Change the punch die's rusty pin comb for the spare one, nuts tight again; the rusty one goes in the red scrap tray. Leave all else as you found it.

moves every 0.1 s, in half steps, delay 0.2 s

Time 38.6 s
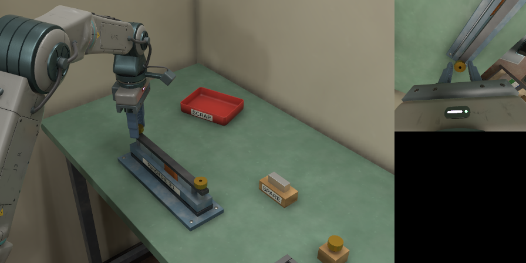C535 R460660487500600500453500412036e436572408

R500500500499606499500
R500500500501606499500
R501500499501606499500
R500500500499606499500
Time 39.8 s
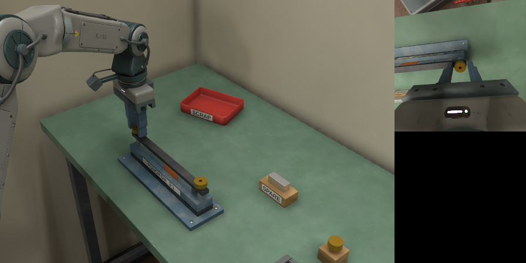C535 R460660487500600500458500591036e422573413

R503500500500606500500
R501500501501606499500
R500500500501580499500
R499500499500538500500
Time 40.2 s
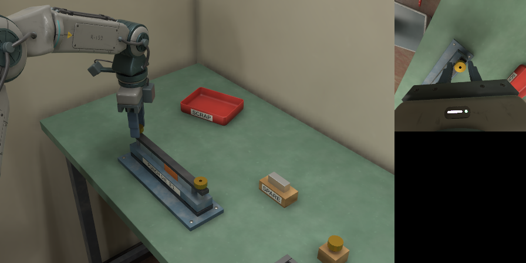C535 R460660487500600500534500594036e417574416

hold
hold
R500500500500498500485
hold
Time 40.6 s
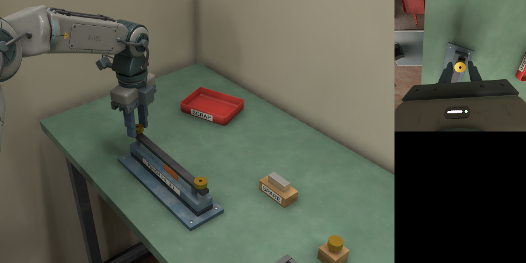C535 R460660487500600500549500587036e416575416

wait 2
R500500500500500500494
R500500500500474500500
R500500500500432500500
R500500500500402500500
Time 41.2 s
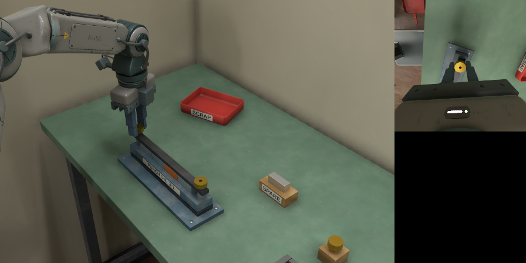C535 R460660487500600500548500588026e416575416

R500500500500394500500
R500500500499394501500
R500500500499394501500
R500500500499394501500e518496493
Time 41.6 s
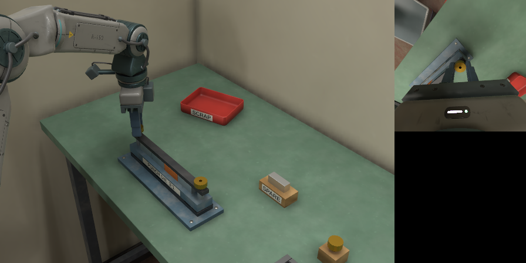C535 R460660487500600500471500596026e421573414

R500500500500394503500
R500500500500394503500
R500500500500394500500
R500500500500394500500
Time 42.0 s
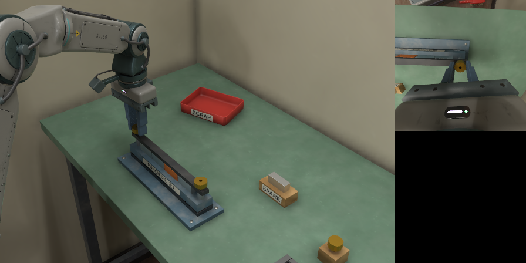C535 R460660487500600500418500557026e426572412

R500500500500394503500
R500500500500394503500
R500500500501394501500
R500500500500394503500
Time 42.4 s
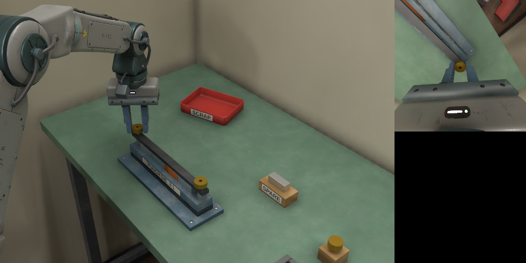C535 R460660487500600500401500483026e431572410

R499500499500394503500
R499500499500394503500
R499500499499394501500
R499500499499394501500e517504495
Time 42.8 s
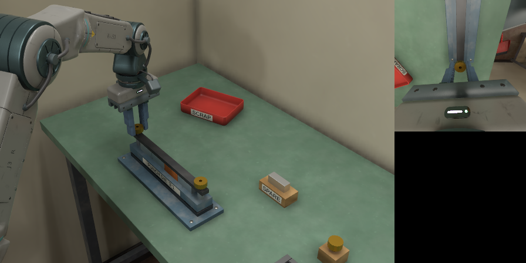C535 R460660487500600500441500419026e436572408

R499502499500394503500
R499502499499394501500
R499502499499394501500
R499500499499420501500
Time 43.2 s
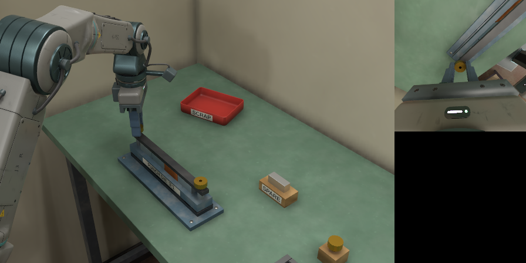C535 R460660487500600500515500401026e440573406

R499496499500462503500
R499494499
R499492499500500500500
hold
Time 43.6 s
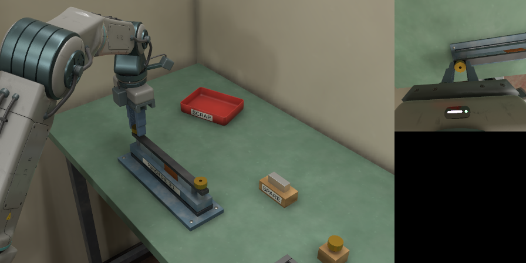C535 R460659487500600500557500418026e443573405

hold
hold
R501498501500504500500
R500488503500520500500
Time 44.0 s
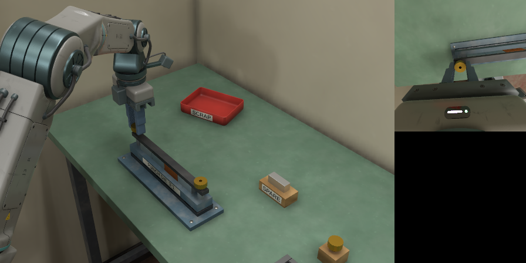C535 R460659487500600500557500418026e443573405

R494480506500540500500
R483482520500566500500
R473490532499588499500
R466498542499600499500
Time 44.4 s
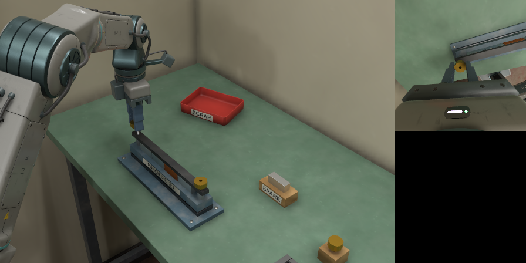C535 R459656489500600500532500405026e440573406

R463500545500606497500
R466504542501608499500
R467510538501608499500
R474518531501608499500
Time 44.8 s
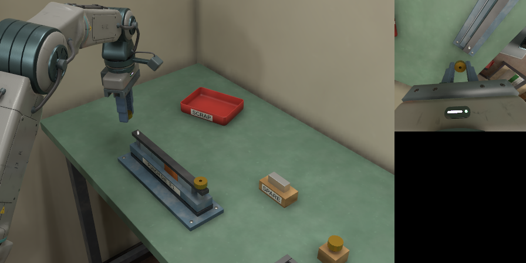C535 R451656498500600500458500409026e433577414

R480526522500608500500
R487538515500610500500
R493546510500610500500
R496552504500606497500
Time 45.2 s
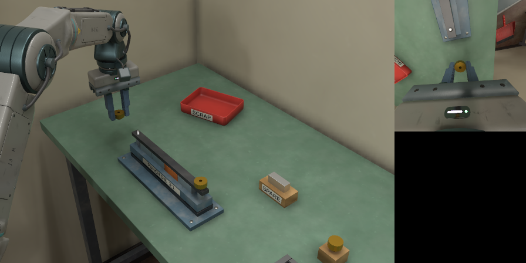C535 R447661503500600500406500466026e427581420

R500552500500602497500e470516521
R501548499500592500500
R501540499500576500500
R501532499500556500500
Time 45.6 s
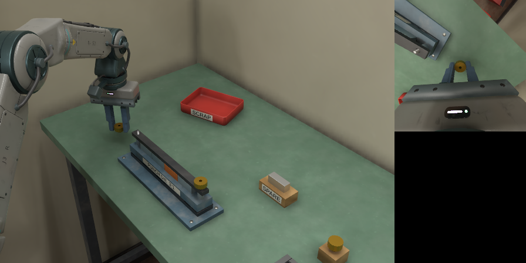C535 R446672504500600500407500538026e422584425

R500526500501536499500
R500522500501518499500
R500520500500508500500
R500512500
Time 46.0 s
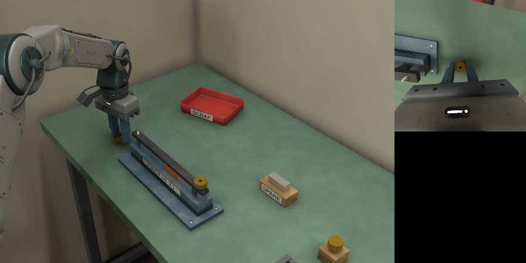C535 R446679504500600500423500564026e420586427

hold
hold
R501500499500500500515
hold
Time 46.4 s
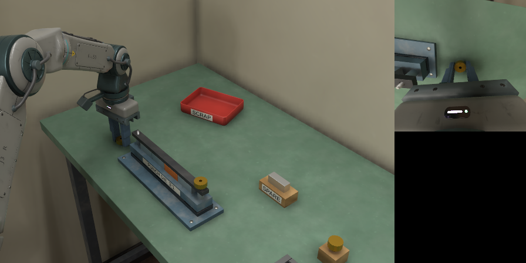C535 R446680504500600500424500564026e420587427

R500500500
hold
R499488499500506500500
R500468500500520500500
R500440500500540500500
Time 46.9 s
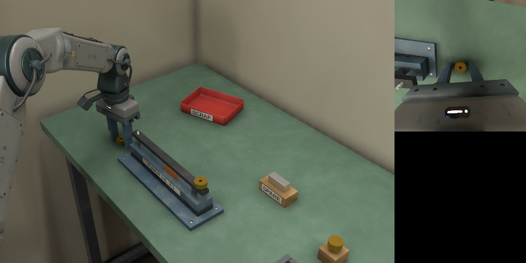C535 R446679504500600500425500566041e420586427

R499414501500558500500
R507400493500574500500
R517406478500584500500
R536430454500586500500
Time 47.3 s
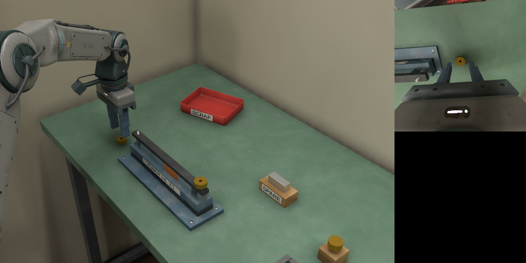C535 R446663503500600500456500590041e417582423

R555462430500586500500
R567486414499584499500
R570498409499580499500
R569500410500578500500
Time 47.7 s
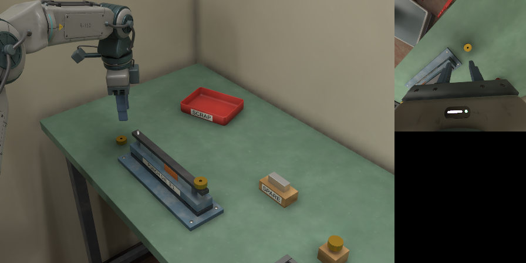C535 R455653492500600500509500600041e416574415

R570500409500578500500
R573500409500578500500e502480473
R572498410499578499500e503484477
R569498410499578499500
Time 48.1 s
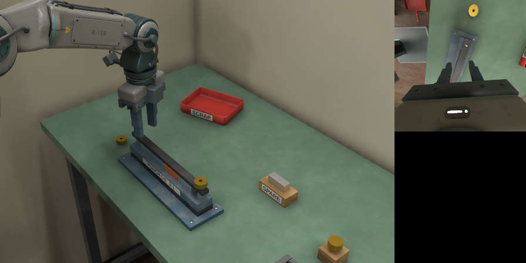C535 R472654471500600501568500573041e417568407

R570500409499578499500
R570500409500578500500
R569500413500576500500
R560508424500576500500
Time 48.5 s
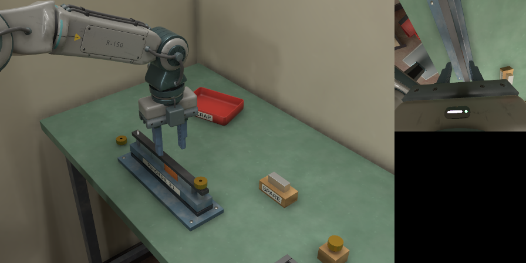C535 R485653454500600500595500531041e420565403

R543526444499576499500
R526536466499566499500
R511534486499550499500
R504524496500532500500
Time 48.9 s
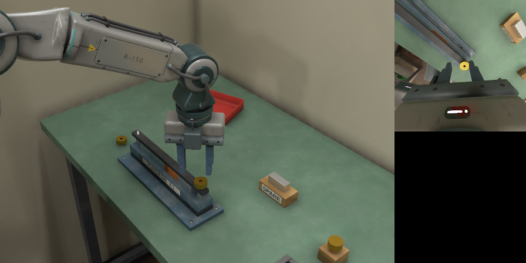C535 R496657440500600500597500476041e423567405

hold
R500502500
hold
hold
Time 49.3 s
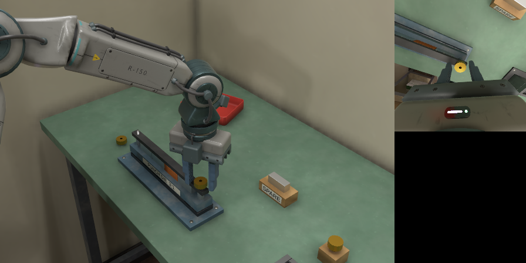C535 R497661439500600500591500458041e423568407

R500500500500500500460
R500500500500500500460
R500500500500500500472
hold
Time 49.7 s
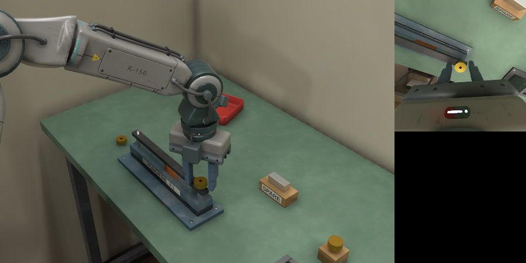C535 R497661439500600500591500458027e423568407

R500500500500476500500
R500500500500432500500
R500500500500400500500
R500500500499390501500
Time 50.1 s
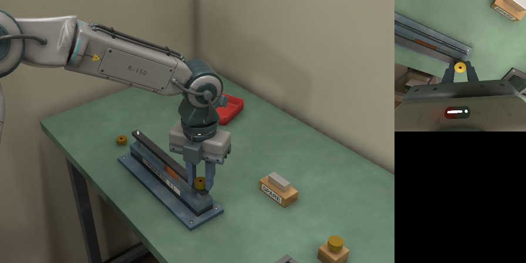C535 R497661439500600500595500470027e424567405

R500500500499390501500
R500500500501390501500
R500500500501388501500
R500500500500388503500
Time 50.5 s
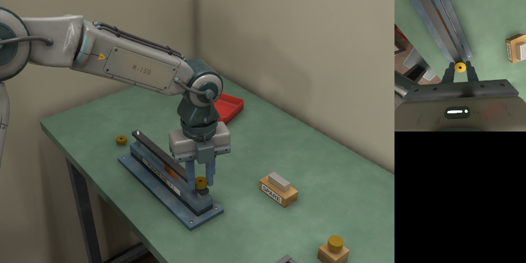C535 R497661439501600500583499556027e428564399

R500500500499390501500e514496486
R501500501500390500500
R501500501500388500500
R501500501499388501500
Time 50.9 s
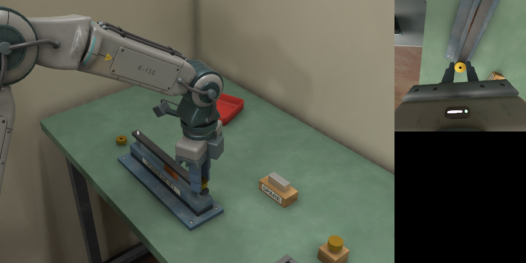C535 R497661439500600500517500598027e431563395

R501500501500388503500
R501502501501390501500
R501502501501390501500
R501502501501388501500
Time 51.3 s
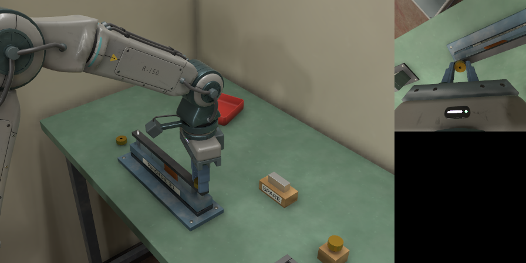C535 R497661439500600500440500580027e435562391

R501502501501388501500
R501502501501390501500
R501502501501390501500
R500502503501388501500
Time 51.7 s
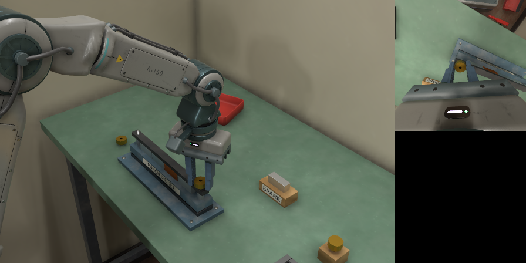C535 R497661438500600500402501522027e438561387

R500502503500388503500
R500502503500388503500
R500502503500390503500
R500502503500390503500e511500492
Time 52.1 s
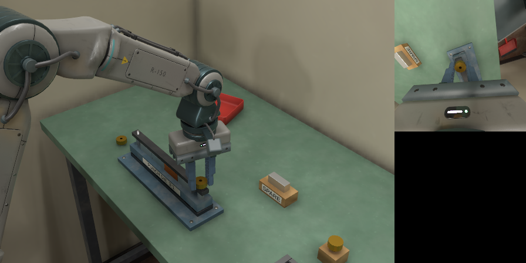C535 R497661438501600500417501444027e441561384

R500502503500388503500
R499502501500388503500
R499502501500414503500
R499502501500456503500
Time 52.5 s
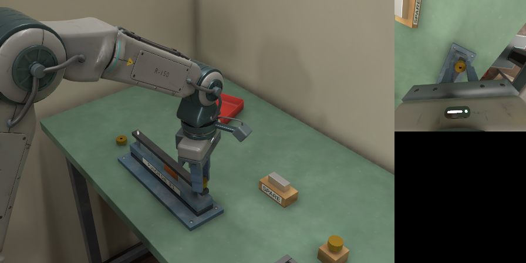C535 R497661439501600500483500401027e444561382

hold
hold
hold
R500502500500500500510
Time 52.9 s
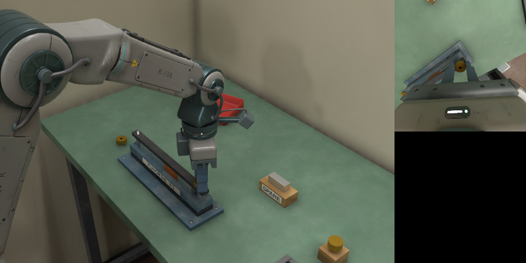C535 R497661439500600500512500401027e445561381

R500502500500500500509
hold
R500500500
R500500500500526500500
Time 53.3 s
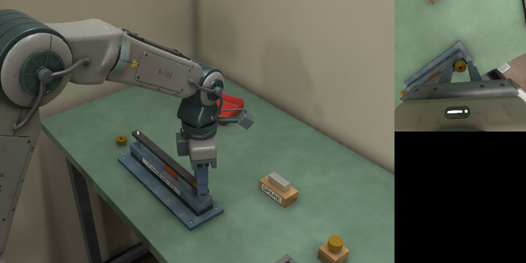C535 R497661439500600500513500401036e445561381

R500500500500570500500
R500500500500602500500
R500498500499614499500
R500500500499616499500
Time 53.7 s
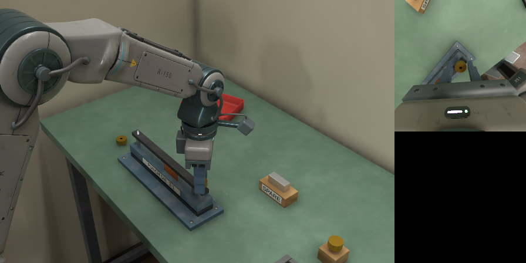C535 R497661439500600500470500405036e443561383

R500500500499614499500
R500500500500614500500
R500500500500614500500
R500500500499616499500
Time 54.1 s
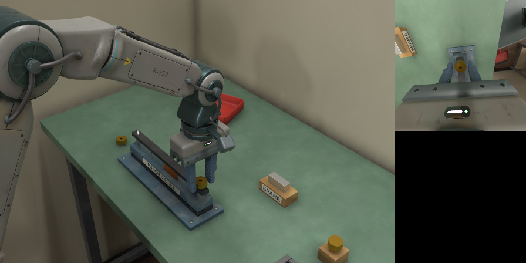C535 R497661439500600500405500468036e440561386

R500500500499616499500
R500500500500614500500e481502521
R501500499500614500500
R500500500499614499500
